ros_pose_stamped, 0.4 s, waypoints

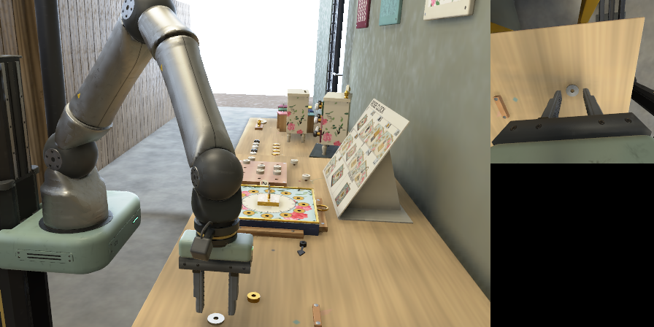R 424 -311 31, 0 0 -100, -100 0 0, 41. Base. Camera 519 -937 453, -8 96 -28, 100 9 3
pose: {position: {x: 0.4236, y: -0.3114, z: 0.0306}, orientation: {x: -0.706, y: 0.708, z: 0.002, w: 0.001}}
gripper: {position: 0.0414}
base: {forward: 0.0000, left: 0.0000, turn_left: 0.000}

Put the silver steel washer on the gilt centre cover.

pose: {position: {x: 0.4226, y: -0.3114, z: 0.0217}, orientation: {x: -0.706, y: 0.708, z: 0.002, w: 0.000}}
base: {forward: 0.0000, left: -0.0002, turn_left: 0.000}
